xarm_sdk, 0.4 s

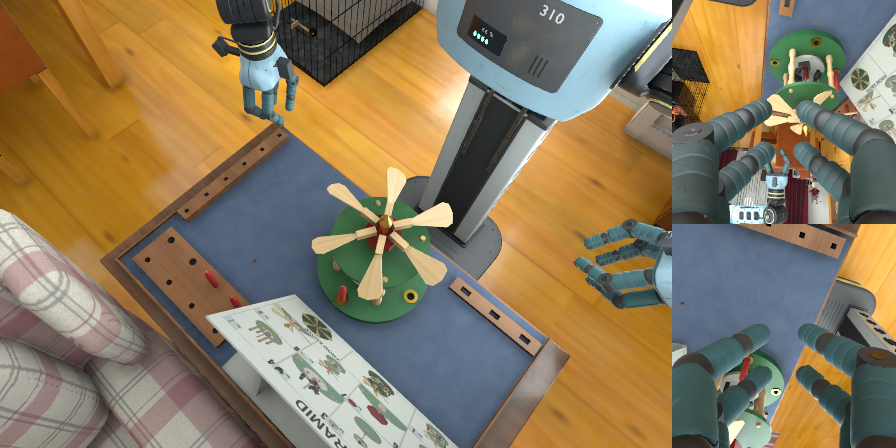R 392 -269 242, -4 11 -99, -96 -29 0, 19, tips 19 -17 131, 19 18 131, -19 17 131, -19 -18 131. L 331 287 343, 6 -62 -78, 99 15 -5, 17, tips 18 16 131, 19 -16 131, -19 -15 131, -19 16 131. Base. Camera 727 169 884, -34 -28 -90, -68 73 3
right.set_servo_cartesian([391.9, -268.7, 241.7, 179.8, 6.7, -73.1])
right.set_gripper_position(146)
right.move_thumb(18.6, -17.4, 131.2)
right.move_index(18.6, 18.0, 131.3)
right.move_middle(-18.6, 17.4, 131.0)
right.move_ring(-18.6, -17.7, 131.0)
left.set_servo_cartesian([330.5, 287.1, 343.3, -176.3, 38.2, 101.2])
left.set_gripper_position(127)
left.move_thumb(18.2, 16.4, 130.9)
left.move_index(18.6, -16.4, 131.4)
left.move_middle(-18.6, -15.5, 130.6)
left.move_ring(-18.6, 15.9, 130.9)
base.move(0.0, 0.0, 0.0)

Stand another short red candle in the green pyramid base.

right.set_servo_cartesian([391.8, -265.5, 243.1, 179.8, 6.5, -73.1])
right.set_gripper_position(148)
right.move_thumb(18.6, -17.2, 131.0)
right.move_index(18.6, 17.9, 131.3)
right.move_middle(-18.6, 17.5, 131.0)
right.move_ring(-18.6, -17.8, 131.0)
left.set_servo_cartesian([330.4, 290.7, 342.8, -176.3, 38.3, 101.2])
left.set_gripper_position(124)
left.move_thumb(18.2, 16.5, 130.9)
left.move_index(18.6, -16.3, 131.5)
left.move_middle(-18.6, -15.6, 130.5)
left.move_ring(-18.6, 16.0, 130.9)
base.move(0.0, -16.5, 0.0)
